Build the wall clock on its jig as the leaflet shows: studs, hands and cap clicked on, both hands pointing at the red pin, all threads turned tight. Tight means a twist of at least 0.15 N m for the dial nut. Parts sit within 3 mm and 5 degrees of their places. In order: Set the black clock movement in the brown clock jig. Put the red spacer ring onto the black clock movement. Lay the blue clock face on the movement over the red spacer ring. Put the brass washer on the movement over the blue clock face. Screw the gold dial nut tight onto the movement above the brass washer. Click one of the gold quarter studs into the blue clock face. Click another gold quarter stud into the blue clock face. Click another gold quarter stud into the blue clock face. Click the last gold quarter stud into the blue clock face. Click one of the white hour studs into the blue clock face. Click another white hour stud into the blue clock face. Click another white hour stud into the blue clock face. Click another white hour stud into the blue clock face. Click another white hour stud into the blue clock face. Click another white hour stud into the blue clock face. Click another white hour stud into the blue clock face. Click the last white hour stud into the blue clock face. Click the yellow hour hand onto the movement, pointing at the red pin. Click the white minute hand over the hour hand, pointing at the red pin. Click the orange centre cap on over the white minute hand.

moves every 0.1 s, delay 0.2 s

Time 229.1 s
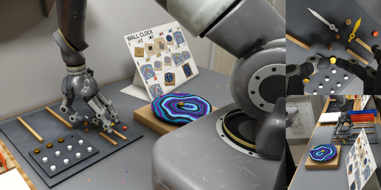C526 R457614441505600499597495475010t500482658i530596676m500515660r470595676e481474378

R552490527
R551489528
R550490529
R550490529
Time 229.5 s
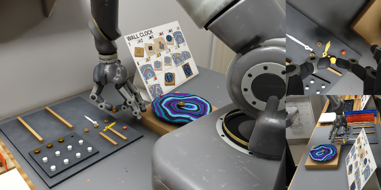C526 R477610451505600499597495476010t500482658i530595676m500515660r470595676e489470384

R550491529500499499500
R549491530e525498521
R546492530e525500522
R543494529e521503520
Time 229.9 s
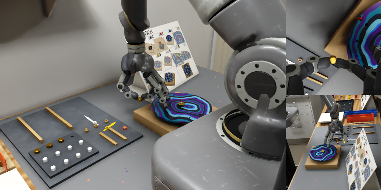C526 R501605465505600499597495478010t500482658i530595676m500515660r470595676e502468395

R534497523e515505516
R525499516e510505512
R516503511e506505509
R509506506e503505507
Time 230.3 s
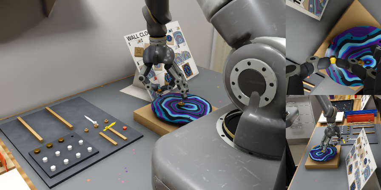C526 R516603475505600499597495477010t500482658i530595676m500515660r470595676e508469401

R504505503e501503504
R501502501e500501502
R500501500e499501500
Re499501500
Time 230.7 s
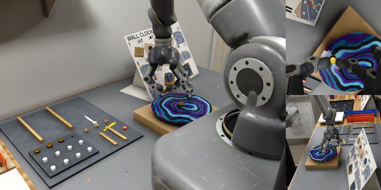C526 R519605477505600499597494477010t500482658i530595676m500515660r470595676e510471404

hold
hold
R500505500t500505497m500493496
R500510500m500492496
R500510500
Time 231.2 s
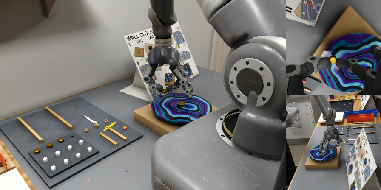C526 R519605477506600499597494477010t500482658i530595676m500515660r470595676e510471404

R500507500
R500505500
R500504500
R500504500500499500500
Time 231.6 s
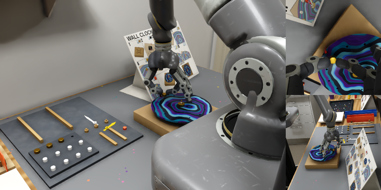C526 R519609477506600499597494477010t500482658i530595676m500515660r470595676e509473406

R500504499500499499500
R500505500499500497500
R500508500499500496500
R499510500499500497500
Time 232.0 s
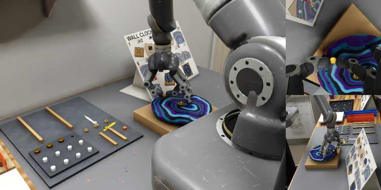C526 R519611477506600499597494478010t500482658i530595676m500515660r470595676e509474407

R500512499499500498500
R500512499
R500510499
R501506499500500502500
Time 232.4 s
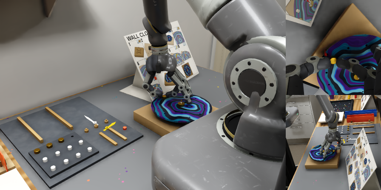C526 R519612478512599498597488478010t500482656i530595676m500516659r470596676e505477407

R501502499500500503500
R501500499501500503500
R501499499501500503500
hold
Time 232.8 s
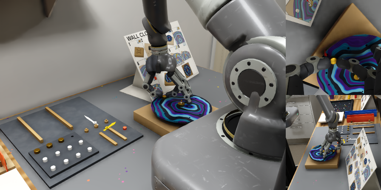C526 R519612478511599497597488478010t500482657i530595676m500516659r470595676e505477407

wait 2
Rt500503499m500496498
Rt500500499m500499500
Rt500498500m500502500
Rt500497500m500503500
Rt500496500m500504500
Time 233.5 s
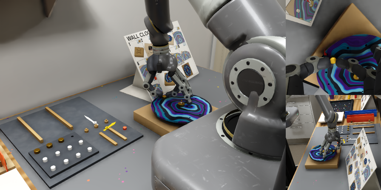C526 R519612477510600498597490478010t500481657i530595676m500515660r470595676e506475407

hold
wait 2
R500498500
R499492499r500501500
R490489494500499501500r500501500
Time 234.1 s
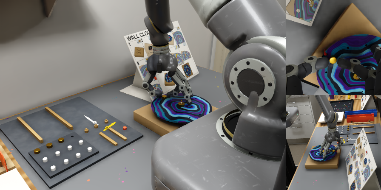C526 R519612477510600498597490478018t500478657i530595676m500519660r470595676e507475407

R475490485500497501500i500514492m500501500r500514492
R461496476500495501500t500501501i500520489r500517490
R452501471500493501500i500520488r500516490
R448505469500493500500i500516489r500516489
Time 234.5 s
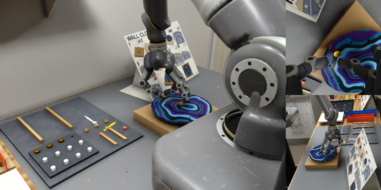C526 R512608473508600499598492481019t500477657i530602673m500519660r470603672e504471400

R447507468500493500500i500510492r500512491
R447507468500493501500i500507494r500508493
R448506468500493501500r500504497
R448506469500493501500r500502498
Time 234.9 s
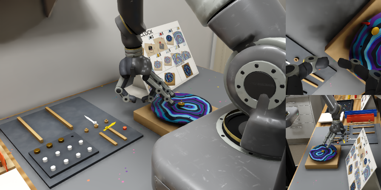C526 R492610461508600500599492490018t500478658i530621661m500520660r470621661e496470393

R447507468500493501500i500501499
R447507468500493501500
R448507468499493501500
R449506469499493501500
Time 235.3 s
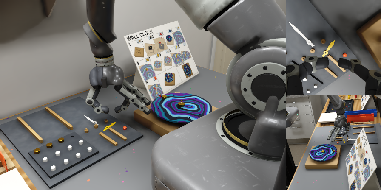C526 R466613445507600501600493502018t500478658i530624657m500520660r470624657e485472381

R450506470500493501500e484509484
R456506473500494501500e486509486
R465504479500495501500e488508489
R476503485500496501500
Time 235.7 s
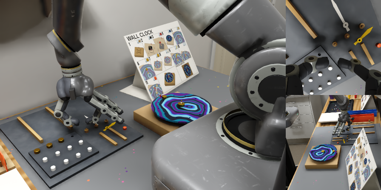C526 R443616432506600501599494513018t500478658i530624657m500520660r470625657e477476374

R484502490
R490501494500499501500
R495501498500499500500
R498501499
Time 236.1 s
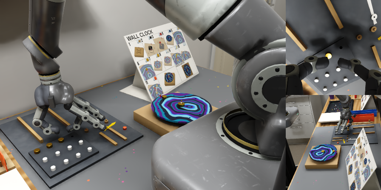C526 R433617426505600501598495517018t500478658i530624657m500520660r470625657e474478371

R500500500
hold
hold
R500500500
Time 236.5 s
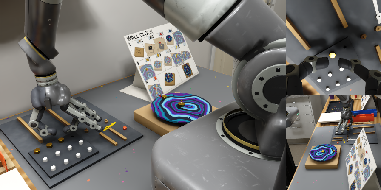C526 R433617425506600501598494518018t500478658i530624657m500520660r470625657e474479370

R500503500
R500509500
R500513500
R500514500
